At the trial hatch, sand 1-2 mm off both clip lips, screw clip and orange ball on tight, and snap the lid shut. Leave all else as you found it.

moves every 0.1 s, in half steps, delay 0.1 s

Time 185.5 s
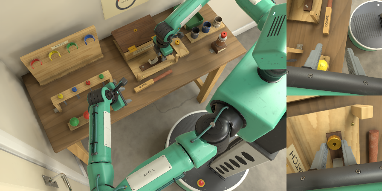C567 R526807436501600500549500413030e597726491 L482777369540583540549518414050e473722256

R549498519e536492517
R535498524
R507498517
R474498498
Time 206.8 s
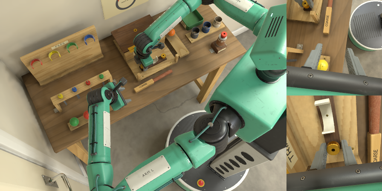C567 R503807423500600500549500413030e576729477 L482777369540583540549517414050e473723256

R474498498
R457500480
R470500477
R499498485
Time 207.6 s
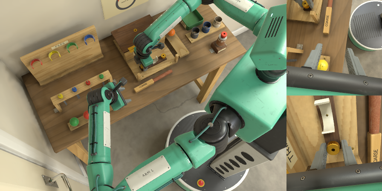C567 R503807423500600500549500413030e576729477 L482777369540583540549517414050e473723256

R474498498
R457500480
R467500477
R498498483
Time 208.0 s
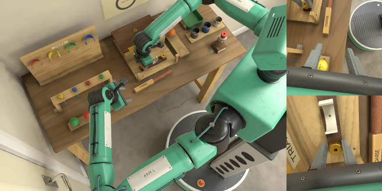C567 R499807422500600500549500413030e573730474 L482777369540583540549518414050e473723256

R532498501
R547496520
R535498524
R508498519
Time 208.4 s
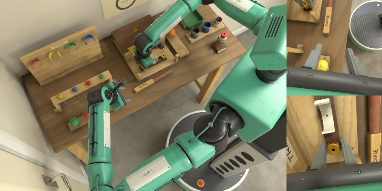C567 R504807424500600500549500413030e578729479 L482777370540583540549518414050e473723256

R474498498
R457500480
R467498477
R495498482
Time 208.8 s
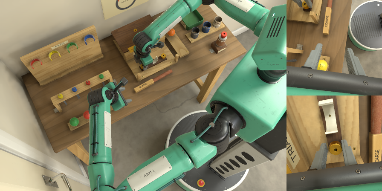C567 R500807423500600500549500413030e574730475 L482777369540583540549518414050e473723256

R520498494
R529498507
R522498511
R509498509
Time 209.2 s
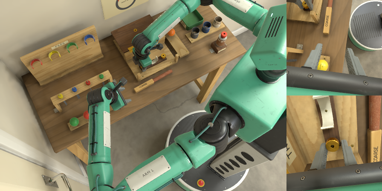C567 R501807422500600500549500413030e574729476 L482777369540583540549517414050e473723256

R503498505
hold
R501498502
hold
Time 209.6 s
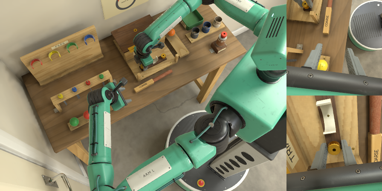C567 R502807423500600500549500413030e575729476 L482777369540583540549518414050e473723256

hold
hold
R504498500
R517498502
R528498506
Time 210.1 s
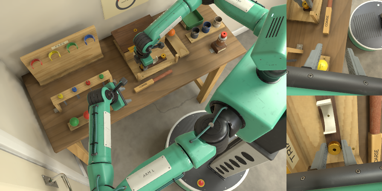C567 R502807423500600500549500413030e575729476 L482777369540583540549518414050e473723256

R518498513
R500500513
R474498498
R457498480
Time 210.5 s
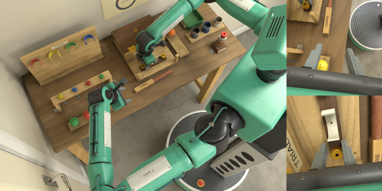C567 R504807425500600500549500413030e578729479 L482777369540583540549518414050e473723256

R466498475
R494498480
R530498500
R548498522
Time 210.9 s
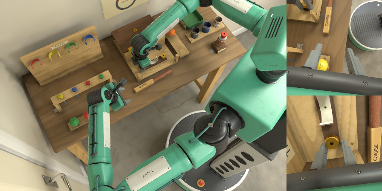C567 R500807421500600500549500413030e574730475 L482777369540583540549517414050e473723256

R536498526
R509498520
R474498498
R457500478
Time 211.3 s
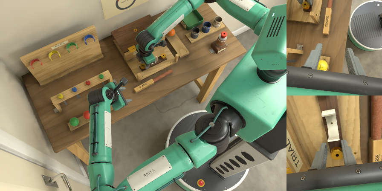C567 R504807425500600500549500413031e578729479 L483776369540583540549518414050e473723256

R464498474e466498470
R491498480
R518498495
R530496509
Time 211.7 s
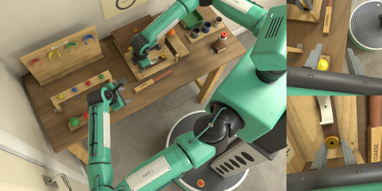C567 R499807420500600500549500413030e573729474 L482777369540583540549517414050e473723256

R524498512
R510498511
hold
hold
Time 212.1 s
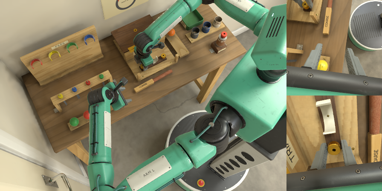C567 R502807423500600500549500413030e575729476 L482777369540583540549518414050e473723256

hold
hold
R503498501500500500489
hold
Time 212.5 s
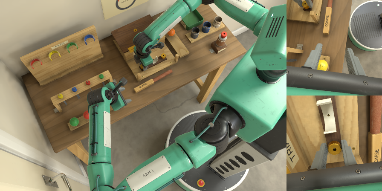C567 R502807423500600500549500413028e575729476 L482777369540583540549518414050e473723256

hold
hold
R503498501500508500500
R503498501500544500500
R503498501500584500500
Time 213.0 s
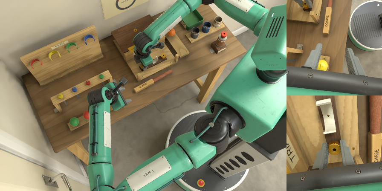C567 R502807423500600500547500412025e575729476 L482777369540583540549518414050e473723256

R501498502501604502500
R501498502503600501500
R501498502500566500500
R502498504500526500504
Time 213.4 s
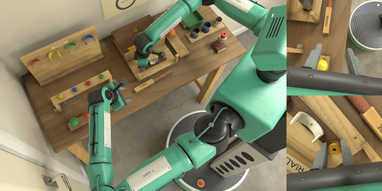C567 R502807423500600500484500401026e576731476 L482777369540583540549518414050e473723256

hold
hold
R504498503502502499504
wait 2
R504498503500502500529
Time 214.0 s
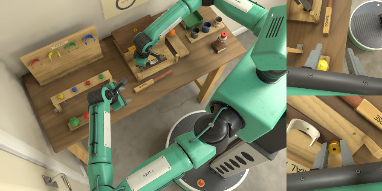C567 R502807423500600500473500404025e576732476 L482777369540583540549518414050e473723256

hold
hold
hold
R502486499
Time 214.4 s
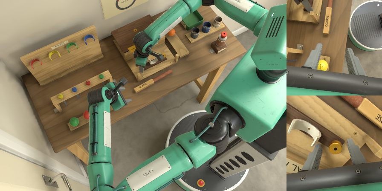C567 R502807423500600500472500404054e576732477 L482777369540583540549518414050e473723256

R502466499
R504452503501488502500
R508452507500470500500
R515460515500454500500
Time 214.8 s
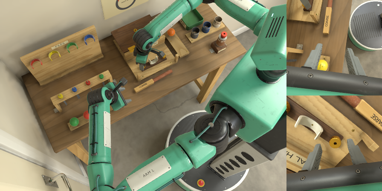C567 R502800423500600500479500402054e576728477 L482777369540583540549518414050e473723256

R521468523500442500500
R526472532500436500500
R529476537500434500500
R531480538500434500500
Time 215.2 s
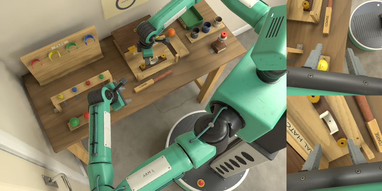C567 R506794429500600500521500402054e580723482 L482777369540583540549518414050e473723256

R534482539500434500500
R535482540499434498500
R537484544499434498500e541480526
R535486545500434500500
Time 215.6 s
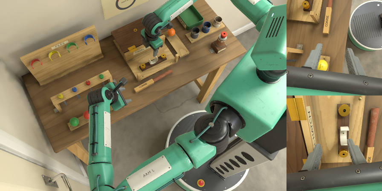C567 R513790437500600500565500424054e589720487 L482777369540583540549518414050e473723256

R537488544500434500500
R537490544500434500500
R535490545500434500500
R535490545500434500500
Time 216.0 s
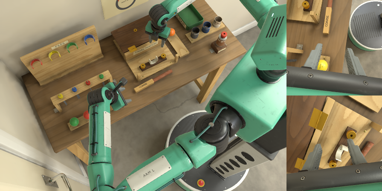C567 R520788447500600500593500463054e598717493 L482777369540583540549518414050e473723256

R537492544499434498500
R537496544499434498500
R535498545500434500500
R535498545500434500500
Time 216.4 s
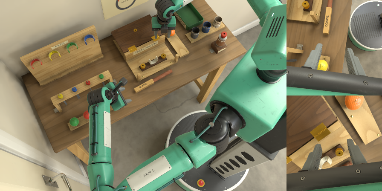C567 R527787456500600500599500511054e608716497 L482777369540583540549518414050e473723256

R537500544500432500500e541490512
R536504542500434500500
R532508539500434500500
R531512538500434500500
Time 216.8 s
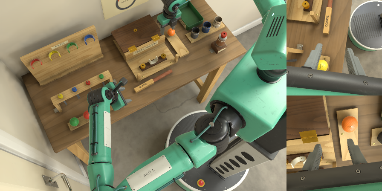C567 R534788466500600500582500557054e618714500 L482777369540583540549518414050e473723256

R530514536500434500500
R526520532500438500500
R521524523500444500500
R515524515500456500500
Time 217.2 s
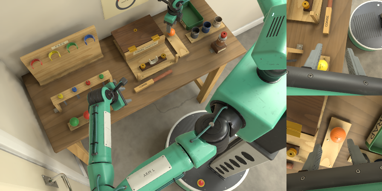C567 R540792473500600500548500588054e626716501 L482777369540583540549518414050e473723256

R509522509500466500500
R505516504500478500500
R503508501
hold
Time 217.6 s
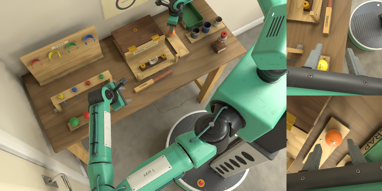C567 R541796475500600500527500596054e628718501 L482777369540583540549518414050e473723256

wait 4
R501498497
hold
hold
hold
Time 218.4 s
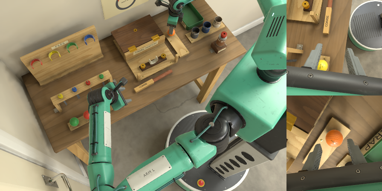C567 R541796475500600500527500596054e628718501 L482777369540583540549518414050e473723256

R501516502
R499534503
R501546502e485516497
R500548500
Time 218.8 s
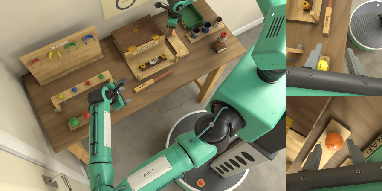C567 R540801475500600500527500596054e627720501 L482777369540583540549518414050e473723256

R502540499
R502528499
R503512501
hold
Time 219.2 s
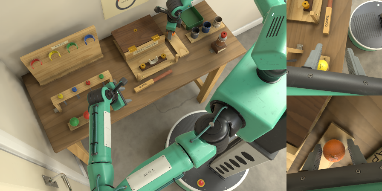C567 R540809475500600500527500596054e625723501 L482777369540583540549518414050e473723256

hold
hold
R502498499500500500481
hold
hold
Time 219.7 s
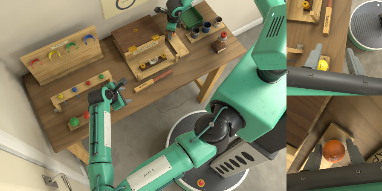C567 R540809475500600500527500596042e625723500 L482777369540583540549518414050e473723256

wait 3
R502486499
R502466499
R496442500
R486422499
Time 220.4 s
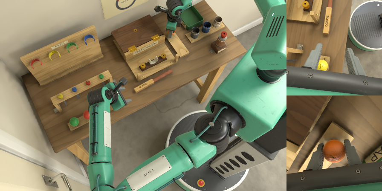C567 R540806475500600500527500596041e626722501 L482777369540583540549518414050e473723256

R467414497
R448416496
R432426495
R421434496
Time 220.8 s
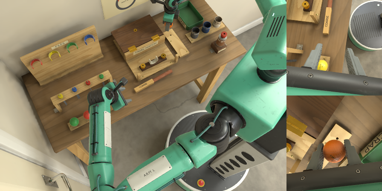C567 R533789475500600500527500596041e621715500 L482777369540583540549518414050e473723256

R414444496
R410452496e412478470
R407464495
R403474497
